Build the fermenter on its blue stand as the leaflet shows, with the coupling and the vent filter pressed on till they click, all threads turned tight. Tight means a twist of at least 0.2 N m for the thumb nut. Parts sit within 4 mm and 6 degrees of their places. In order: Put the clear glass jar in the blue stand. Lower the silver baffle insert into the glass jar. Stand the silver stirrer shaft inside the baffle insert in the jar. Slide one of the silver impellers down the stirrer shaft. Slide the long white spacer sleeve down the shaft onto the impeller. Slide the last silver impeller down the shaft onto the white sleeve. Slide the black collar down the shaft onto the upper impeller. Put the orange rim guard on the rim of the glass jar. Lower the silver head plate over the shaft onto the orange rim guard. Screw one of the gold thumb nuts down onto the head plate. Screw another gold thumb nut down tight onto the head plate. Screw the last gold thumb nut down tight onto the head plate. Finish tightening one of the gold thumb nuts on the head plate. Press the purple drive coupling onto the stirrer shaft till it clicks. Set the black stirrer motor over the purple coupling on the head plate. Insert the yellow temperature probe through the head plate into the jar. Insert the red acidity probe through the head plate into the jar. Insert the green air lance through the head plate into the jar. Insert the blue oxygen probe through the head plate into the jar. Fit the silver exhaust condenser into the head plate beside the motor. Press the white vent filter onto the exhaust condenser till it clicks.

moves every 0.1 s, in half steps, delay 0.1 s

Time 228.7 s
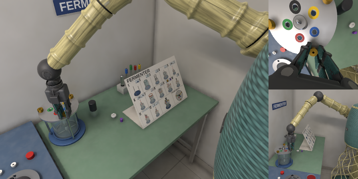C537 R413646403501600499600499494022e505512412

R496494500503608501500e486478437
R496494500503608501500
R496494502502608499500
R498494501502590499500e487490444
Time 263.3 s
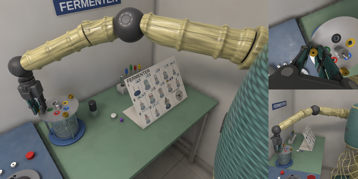C537 R379647411501600499600499504022e492549409

R498496501501538502500e498498501
R500500500500488500500
hold
hold
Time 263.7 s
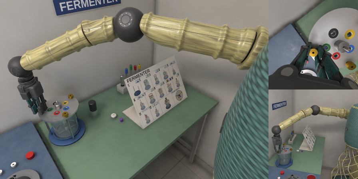C537 R379647411501600499600499490022e492549409

R500500500500498500500
hold
R500500500500500500500
R500500500500504500500
R500500500500508500500
hold
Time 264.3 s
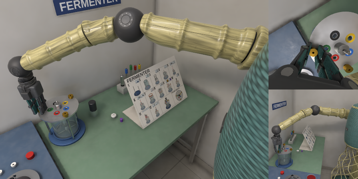C537 R379647411501600499600499494022e492549409

hold
R500500500500504500514
hold
hold
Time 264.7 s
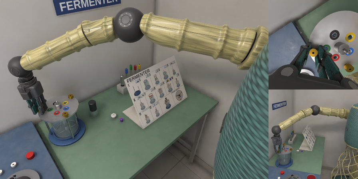C537 R379647411501600499600499492024e492549409

R502498499500500500500
R502496499
R502480499
R503458501
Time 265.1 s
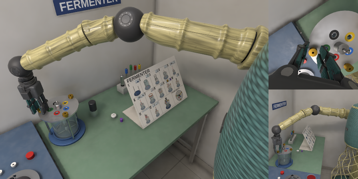C537 R380647411501600499600499492036e492549409

R515436504500496500500
R532426506502492499500
R560434517502484499500
R586458524503476496503
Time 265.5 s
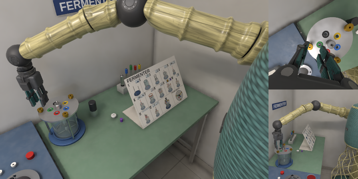C537 R384633412501600500600499496036e496537412

R607482531502470495503
R622498533502466495500e572420571
R631510537504462496500e577428573
R632518536504462496500e575440565
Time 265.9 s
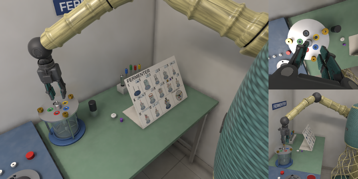C537 R408630419502600503598497519039e509516425

R630524536504464496500e571450556
R627528535504464496500e569458553
R627528535504464496500e569462548
R627528535504466496503e566466543
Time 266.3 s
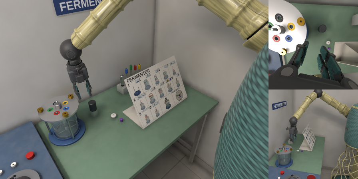C537 R435635427502600508589495545039e525504438

R627528535505466497500e567466540
R622528533505466497500e563470536
R608526528505468497500e555476529
R588520523504474498500
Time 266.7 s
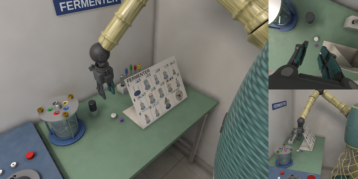C537 R462641434501599512575492565042e540496447

R560514517502484499500
R534506510501492497500
R515504504501496497500
hold
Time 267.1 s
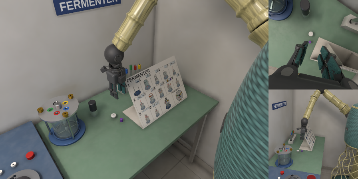C537 R474643437500599513567491573042e547493450

hold
hold
R502512495500500500488
R504530491
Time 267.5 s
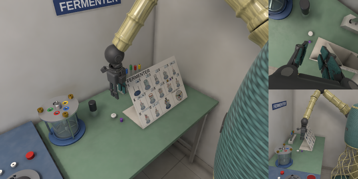C537 R474643438500599513567490573042e547493450

R503552492e470528497
R500566496e462538499
R499576498e456546497
R500580500e453548495
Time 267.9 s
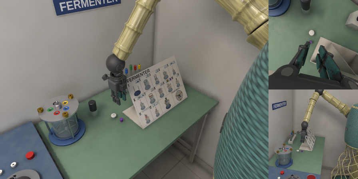C537 R474655436500599513567490573030e541498449

R502582499e454552494
R501582497e453554492
R502580499e456556493
R500580500e457554490
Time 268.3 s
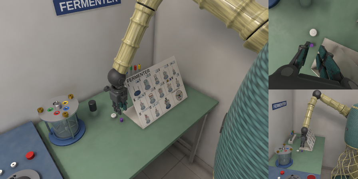C537 R474673436500599513567490573030e531510448

R499574498e462554490
R501564497e467552492
R500548500
R503532501
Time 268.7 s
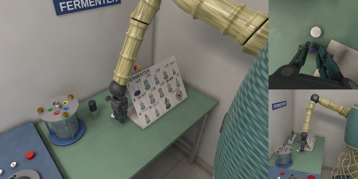C537 R474689436500599513567490573030e523521447

R500514500
R499502498500498500500
hold
R500498500500500500470
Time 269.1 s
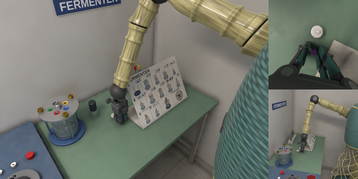C537 R474692436500599513567490574030e521525446

hold
hold
hold
hold
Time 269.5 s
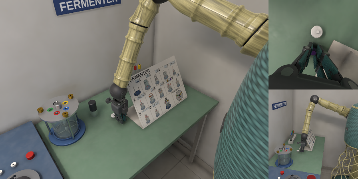C537 R474691436500599513567490574013e521524446

hold
R495480498
R489458496
R474432493500498500500e528462511
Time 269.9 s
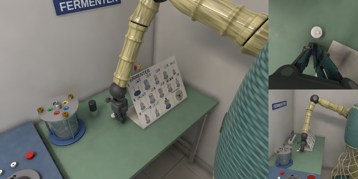C537 R474689436500599513567490574013e521524446

R459416489497498499500
R440408488496496500500
R425410484496496500500e524472508
R419410480497496499500e516482505
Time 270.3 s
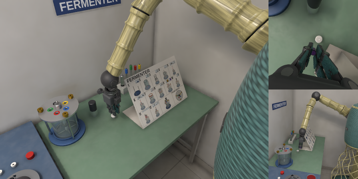C537 R463671434499599511565492576013e527515448

R417408481496496500500e513484503
R417410481496496500500e504486496
R416412480496498500500e496492491
R411416478496496500500e488496486
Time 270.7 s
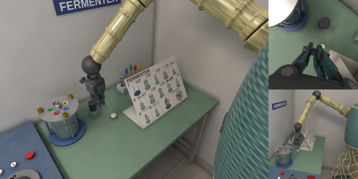C537 R446651430500600508563494578013e530511448

R406424478496496500500e479504481
R399434477496496500500e466520477
R394446477496496500500
R392458476494494501500
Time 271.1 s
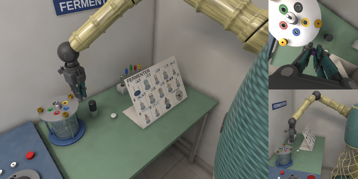C537 R425635425500600505560496580013e525513444

R396468476
R411488480496496502500
R428508482496496502500e456554471
R453516490
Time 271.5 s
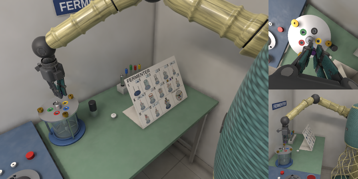C537 R404630420501600501558499582013e514521435

R475512495
R492504497
hold
R501500502
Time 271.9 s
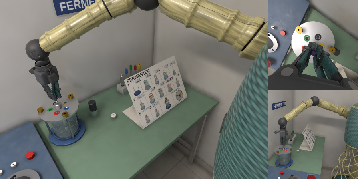C537 R399632419500600500557500582013e509528432

hold
hold
hold
R501510497503500496500
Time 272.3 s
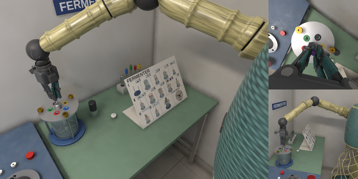C537 R399632419500600500557500582013e509528432

R501520497504500496500
R500524496504500496500
R499520498
R500518500
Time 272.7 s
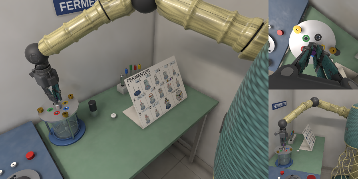C537 R399636419503600503557496582013e507529430

R501520502
R500526500
R500526500
R502532499
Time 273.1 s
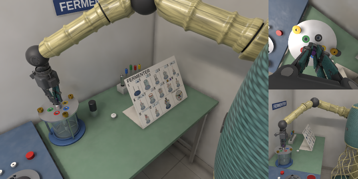C537 R399638419502600503557497582013e506531429

R501534502
R503532501
hold
hold
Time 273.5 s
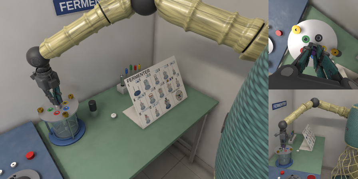C537 R399639418502600503557497582013e506532429

hold
R501522502e498516505
R501514502
R501508502
R502504499
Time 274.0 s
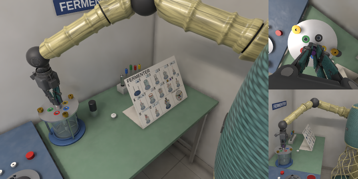C537 R399639419502600503557497582013e506532430

R502502499
hold
hold
R501502502500500500517
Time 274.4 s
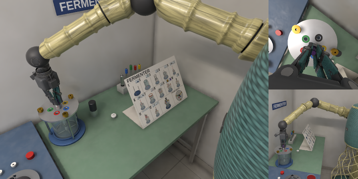C537 R399639418502600503557496582013e506531430

hold
hold
R500500500
R500488500
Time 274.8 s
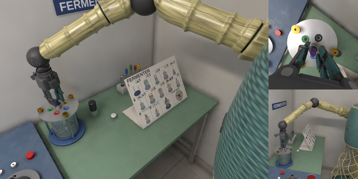C537 R399639419502600503557496582030e506532430

R502470499
R504452503
R509442509e519468511
R522450522500500500508
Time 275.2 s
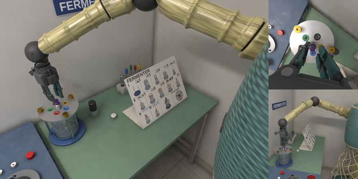C537 R399632419502600503557496582030e507528430

R537472537
R553496556497500499517
R566516570496500500500e556488566
R576530580496500502509e562496574
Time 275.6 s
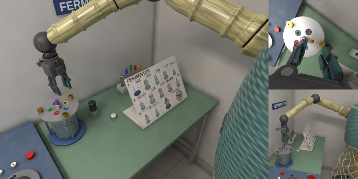C537 R408627429502600502557497582048e515521437

R579538581e565500571
R569546571498500501505
R553556556
R539576541499500498503
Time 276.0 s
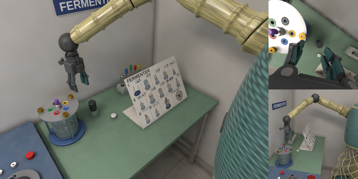C537 R424636445500600500557500582063e528521451

R526596529e505550522
R520600521500500500500e496560520
R514584515
R512558510
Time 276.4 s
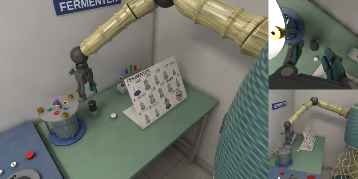C537 R429654451501600500557500582066e529531457

R506532504
R503514501
R502506499
hold
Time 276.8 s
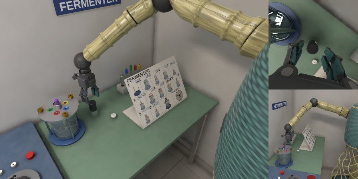C537 R430662452501600500557500582066e528536457

hold
hold
hold
R501518497
R504538494500500500493
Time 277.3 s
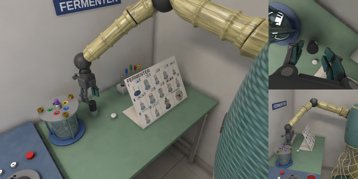C537 R430663452501600500557500582066e528536457

R504552494
R501550497500500500490e489538501
R499542498
R498528501
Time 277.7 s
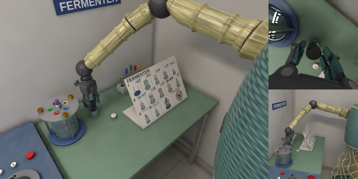C537 R431672451501600500557500582056e526542457

R500514500
R502504499
hold
R500498500500500500460
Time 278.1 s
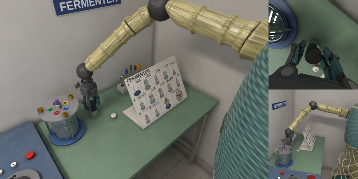C537 R431676451501600500557500582056e525544457

R500498500500500500460
R499500498500500500460
R499500498500500500460
R499500498500500500490
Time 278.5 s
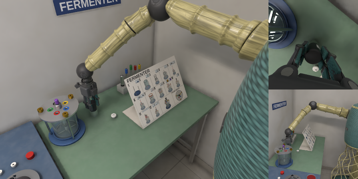C537 R431676451501600500557500582042e525544457

R500500500500500500490
R500500500500500500490
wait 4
R498478496
R495454494
R490420489e513452500
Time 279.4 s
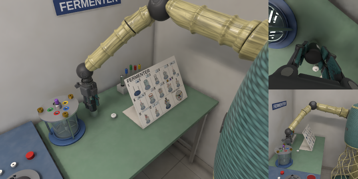C537 R431675451501600500557500582042e525543456

R487396484e518442500
R482376482e515434495
R481374480
R478372479
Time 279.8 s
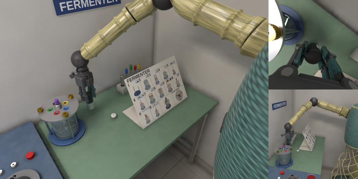C537 R428655448501600500557500582042e528531456

R478370479e514434484
R478374475e512444485
R474384471
R459408458
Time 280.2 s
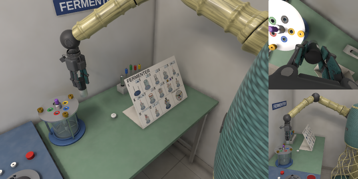C537 R424628444501600500557500582042e531517453

R443434444
R427458425500500500500e445504445
R418472418e436518440
R427496427
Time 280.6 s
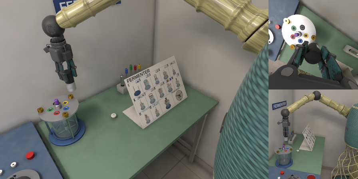C537 R412613432501600499557500582042e524513443

R444512443
R463514463
R481508480
R494502492
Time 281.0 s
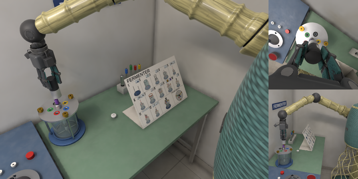C537 R400614420501600500557499582042e513518432

hold
R500498500
hold
R500500500
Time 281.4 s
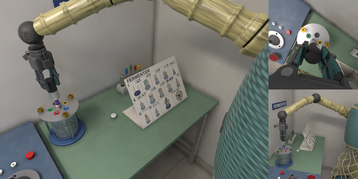C537 R399615419501600500557500582042e512519431

R502516499
R502532499
R500540500e494524505
R500540500e495526507
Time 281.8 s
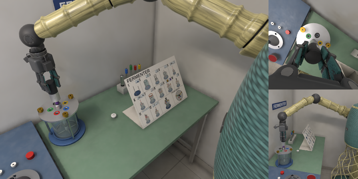C537 R399619419501600499557500582042e511520431

R502532499
R502522499
R502516499
R500516500
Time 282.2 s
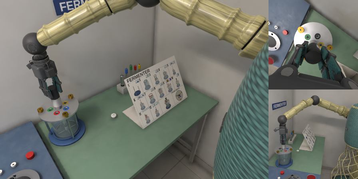C537 R399626419501600499557500582042e510525432

R500508500
hold
hold
R500502500500500500518
